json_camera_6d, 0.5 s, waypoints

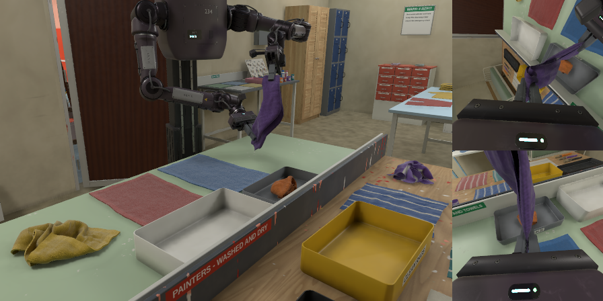R 113 -54 1364, 47 73 -49, -83 19 -52, 4. L 168 -262 1273, -16 84 -52, 27 54 80, 6. Base. Camera 562, 0 -95 -31
{"right": {"position": [0.113, -0.054, 1.364], "rotation": [0.291, -0.654, -0.698, -0.831, 0.188, -0.523], "gripper": 0.004}, "left": {"position": [0.168, -0.262, 1.273], "rotation": [-0.951, 0.016, 0.309, 0.268, 0.542, 0.796], "gripper": 0.006}, "base": [0.000, 0.000, 0.000]}

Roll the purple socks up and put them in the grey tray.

{"right": {"position": [0.113, -0.054, 1.359], "rotation": [0.125, -0.602, -0.789, -0.812, 0.395, -0.430], "gripper": 0.005}, "left": {"position": [0.174, -0.265, 1.292], "rotation": [-0.948, 0.000, 0.319, 0.264, 0.563, 0.783], "gripper": 0.005}, "base": [0.000, 0.000, 0.000]}
